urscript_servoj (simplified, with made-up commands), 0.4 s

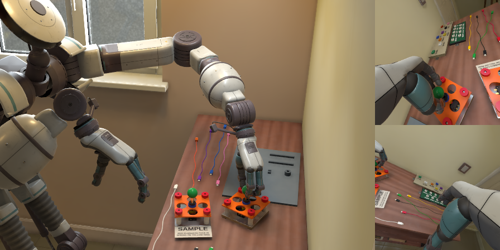R joints 82 65 -29 126 -113 98 -135, 618 -331 319, 0 0 -100, 100 0 0, 119, tips 21 -14 152, 30 130 154, 6 130 155. L joints 122 40 -108 88 94 -40 5, 843 103 113, 0 -1 -100, -72 69 0, 36, tips 22 -30 153, 34 -87 155, 8 -86 154. Torso joints 465. Base. Camera 1216 -1279 1059, -35 82 -45, 92 40 1
right: servoj([1.4378, 1.1349, -0.5084, 2.1960, -1.9668, 1.7184, -2.3588])
right: rq_move(0)
right: set_thumb([0.021, -0.014, 0.152])
right: set_index([0.030, 0.130, 0.154])
right: set_middle([0.006, 0.130, 0.155])
left: servoj([2.1342, 0.6917, -1.8870, 1.5395, 1.6373, -0.6954, 0.0796])
left: rq_move(178)
left: set_thumb([0.022, -0.030, 0.153])
left: set_index([0.034, -0.087, 0.155])
left: set_middle([0.008, -0.086, 0.154])
set_torso([0.465])
set_base([0.000, 0.000, 0.0000])

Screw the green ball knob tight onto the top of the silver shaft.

right: servoj([1.4396, 1.1360, -0.5068, 2.1959, -1.9652, 1.7187, -2.3597])
left: servoj([2.1613, 0.6729, -1.9138, 1.6645, 1.1414, -0.8583, 0.9481])
left: rq_move(161)
left: set_thumb([0.022, -0.026, 0.153])
left: set_index([0.034, -0.090, 0.155])
left: set_middle([0.009, -0.090, 0.154])
set_torso([0.464])
set_base([0.000, 0.000, 0.0001])
